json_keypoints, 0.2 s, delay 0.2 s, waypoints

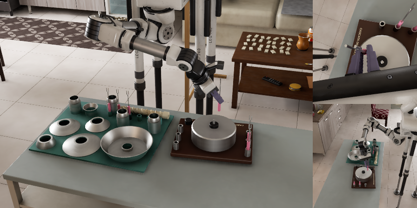R 532 330 177, -31 48 -82, 85 52 -1, 10. Base. Camera 1915 576 1024, -80 -29 -53, -32 95 -4
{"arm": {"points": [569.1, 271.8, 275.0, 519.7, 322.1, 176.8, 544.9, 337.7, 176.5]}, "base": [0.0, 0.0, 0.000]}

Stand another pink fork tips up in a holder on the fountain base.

{"arm": {"points": [556.6, 339.0, 254.7, 528.6, 403.3, 156.7, 548.4, 408.3, 156.5]}, "base": [0.3, -0.4, 0.000]}
